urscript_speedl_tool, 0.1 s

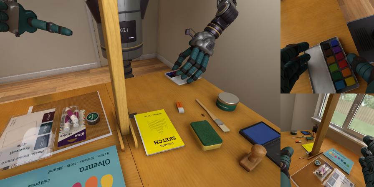R -388 93 576, 79 7 -60, -55 -35 -76, 202, tips 0 -119 232, 37 116 235, 0 116 235, -37 116 235. L 219 375 748, -59 79 -18, -12 13 98, 111, tips 0 75 232, 37 -64 234, 0 -64 234, -37 -77 234. Camera 413, -1 58 82, 100 2 0

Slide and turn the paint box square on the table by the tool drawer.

speedl(in_tool([0.000, 0.000, 0.002, 0.00, 0.00, 0.00]), a=5) # right
rq_move(0) # right
set_thumb([0.000, 0.000, 0.000]) # right
set_index([0.000, 0.000, 0.000]) # right
set_middle([0.000, 0.000, 0.000]) # right
set_ring([0.000, 0.000, 0.000]) # right
speedl(in_tool([-0.001, 0.001, -0.001, 0.00, 0.00, 0.00]), a=5) # left
rq_move(109) # left
set_thumb([0.000, 0.036, 0.000]) # left
set_index([0.000, -0.030, -0.001]) # left
set_middle([0.000, -0.029, -0.001]) # left
set_ring([0.000, -0.043, -0.002]) # left
